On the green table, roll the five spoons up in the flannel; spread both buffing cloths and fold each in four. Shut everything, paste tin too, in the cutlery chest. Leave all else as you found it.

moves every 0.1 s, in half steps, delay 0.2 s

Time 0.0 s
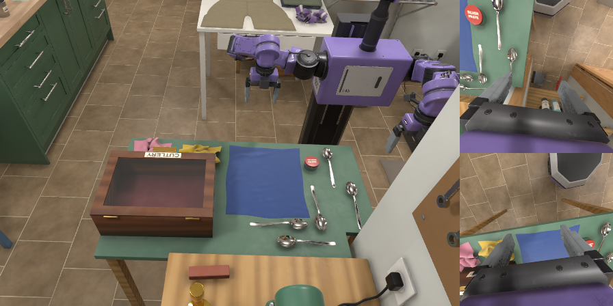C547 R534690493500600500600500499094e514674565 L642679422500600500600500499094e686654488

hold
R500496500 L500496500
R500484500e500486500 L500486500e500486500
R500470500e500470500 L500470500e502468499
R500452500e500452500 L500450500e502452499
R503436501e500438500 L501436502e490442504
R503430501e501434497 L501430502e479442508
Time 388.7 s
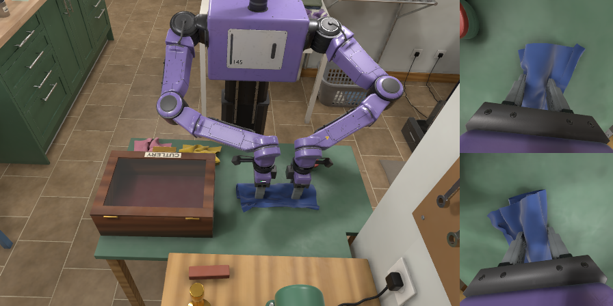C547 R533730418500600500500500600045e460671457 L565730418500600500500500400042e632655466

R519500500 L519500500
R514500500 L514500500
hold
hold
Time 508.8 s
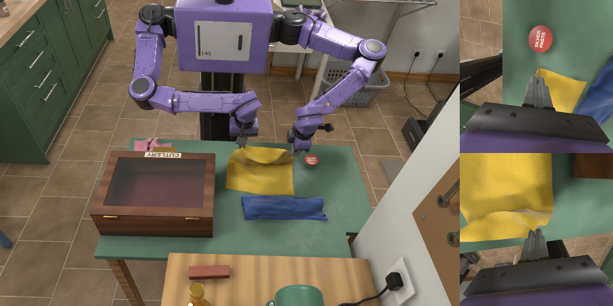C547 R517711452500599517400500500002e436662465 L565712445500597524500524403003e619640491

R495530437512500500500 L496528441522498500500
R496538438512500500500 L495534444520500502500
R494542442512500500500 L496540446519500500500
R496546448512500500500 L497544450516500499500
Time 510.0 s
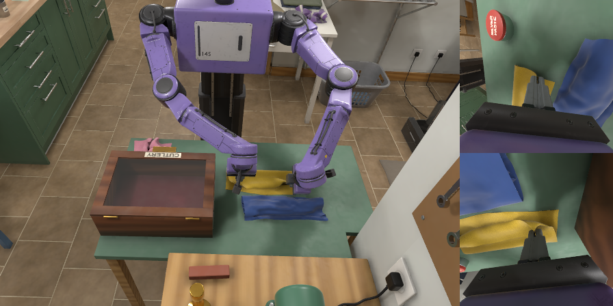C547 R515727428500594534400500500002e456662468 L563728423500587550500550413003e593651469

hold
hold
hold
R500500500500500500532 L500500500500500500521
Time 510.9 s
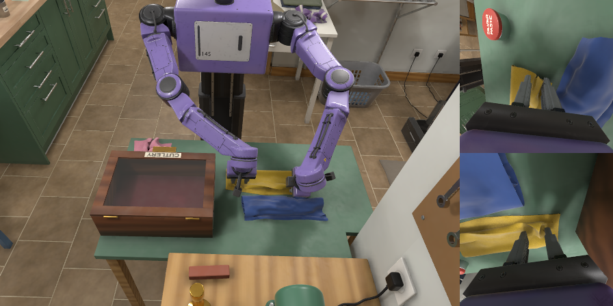C547 R515728428500594534400500500034e457662468 L563728423500586550500550414024e591651469

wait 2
R498494494498500501503 L499494491493500500503
R498486489494502502500 L498488482486500500506
R499474487487502501500e480500494 L499478477477500501500
R499464487479500501500 L502470480469500500500
R498456489474500500500 L502460485462500500500
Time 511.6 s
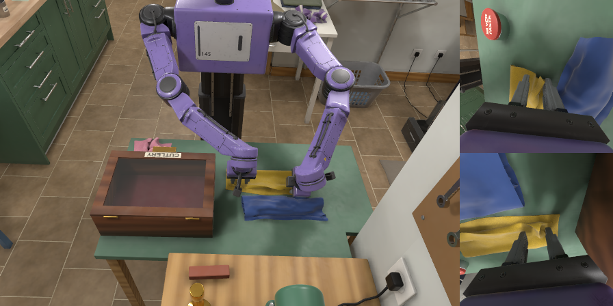C547 R515727427500595532400500500037e456662468 L563727421500588547500547412030e593650469

R498452494469500500500 L504454491460500500500
R499452503469500500500 L506450498458500501500e575472552
R500456512472500501500 L508452509458500501503e575478559
R501462523477500501500 L510456520461500501500
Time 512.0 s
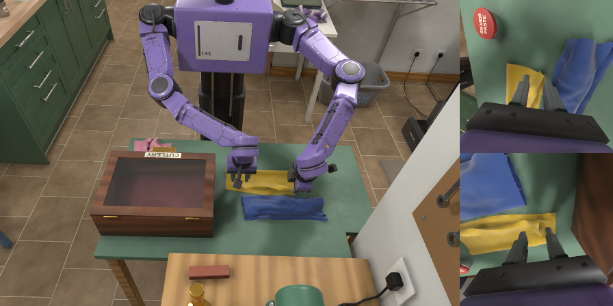C547 R515720425500598519400500500037e447661466 L564722419500596528500528404030e604645475

R500468531478500500500 L512460526465500501500
R500474531483500499500e466502498 L510468527472500501500
R498482527487500499500 L506476525478500500500
R499488517493500500500 L504486517
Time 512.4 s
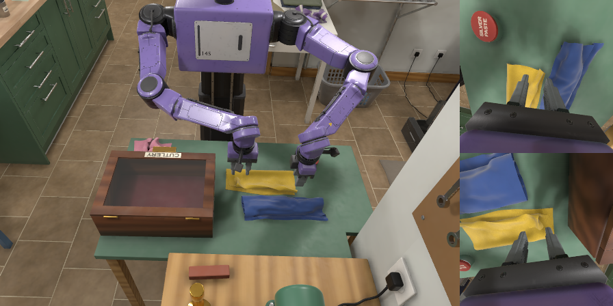C547 R515714428500600505400500500037e440661465 L565715421500600507500507400033e614642485

R498494508 L503492508493500500500
hold
hold
hold
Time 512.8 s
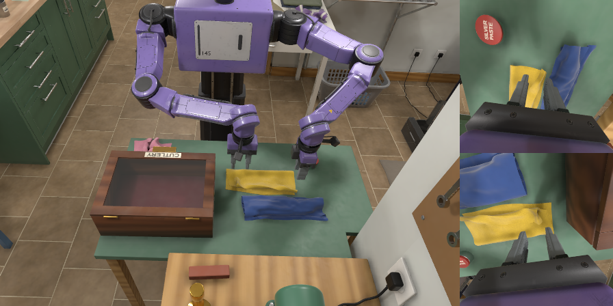C547 R515712431500600500400500500037e438661465 L566712424500600499500499400033e617641489

hold
R501502502 L499502503500506500500
R502502503500500500503 L498504504500514500500
R503506505 L496506505500526500500
R504506507 L493506507500536500500
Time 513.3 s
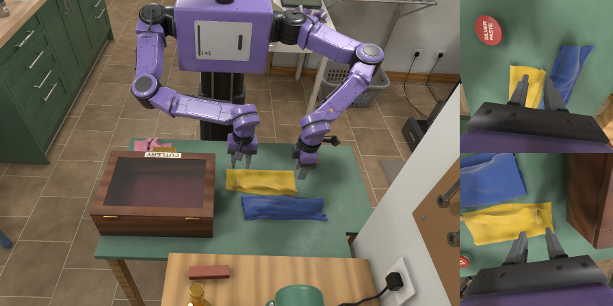C547 R515712431500600500400500500038e438661465 L566712424500600499499499400033e618641489

R505510508 L493508507500542500500
R506510510 L491510508502546499500e497514499
R506512510 L491512508502548499500
R506512510500500500503 L491512508500548500500
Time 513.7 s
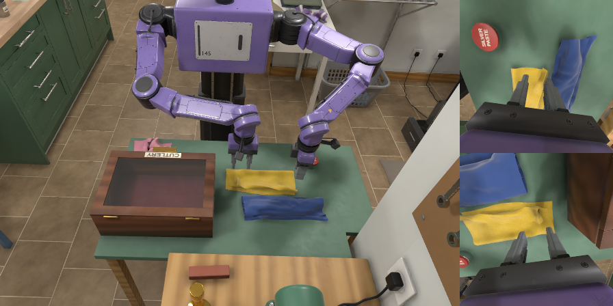C547 R516713432500600500400500500040e439661465 L565713425500600499480499402033e617642489

R505514508 L493512507500548500500
R505514508 L493514507500548500500
R505514508 L493514507500548500500
R505514508 L493516507500548500500
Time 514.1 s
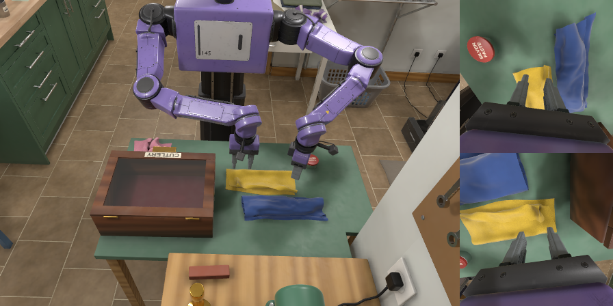C547 R517715434500600500400500500043e439662465 L564715426500600500455500411033e617643489

R505516508 L493516507500548500500
R504516507500498500503e503514505 L494516509500548500500
R504516507e503514505 L494516509501548502500
R504516507e502514506 L494516509501548502500
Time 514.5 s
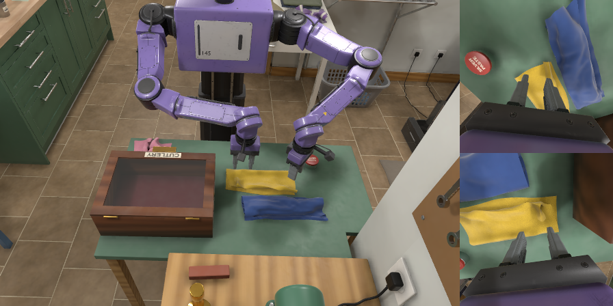C547 R518718435499600500400499500044e440663466 L563718427500600500433500426033e617644489

R507516507e506512506 L493516507500548500500
R507516507 L492518505500548500500
R507516507 L492518505500548500500
R506516506 L491518508500548500500
